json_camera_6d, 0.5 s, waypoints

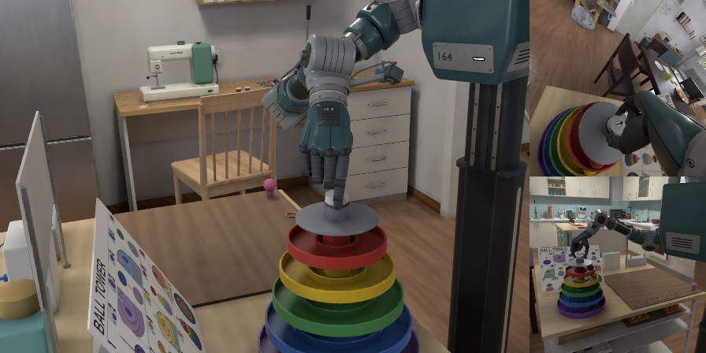R 114 27 889, 6 95 32, -14 33 -93, 23, tips 16 21 124, 15 73 126, 6 45 69, -10 42 63, -21 40 57. Base. Camera 616, -5 -94 -33
{"arm": {"position": [0.114, 0.027, 0.889], "rotation": [0.988, -0.006, -0.154, -0.144, 0.326, -0.934], "gripper": 0.023, "thumb": [0.016, 0.021, 0.124], "index": [0.015, 0.073, 0.126], "middle": [0.006, 0.045, 0.069], "ring": [-0.010, 0.042, 0.063], "little": [-0.021, 0.040, 0.057]}, "base": [0.000, 0.000, 0.000]}

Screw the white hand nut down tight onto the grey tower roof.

{"arm": {"position": [0.114, 0.028, 0.889], "rotation": [0.988, -0.006, -0.154, -0.144, 0.327, -0.934], "gripper": 0.002, "thumb": [0.000, 0.037, 0.124], "index": [0.031, 0.058, 0.124], "middle": [0.006, 0.045, 0.068], "ring": [-0.010, 0.042, 0.062], "little": [-0.022, 0.040, 0.057]}, "base": [0.000, 0.000, 0.000]}
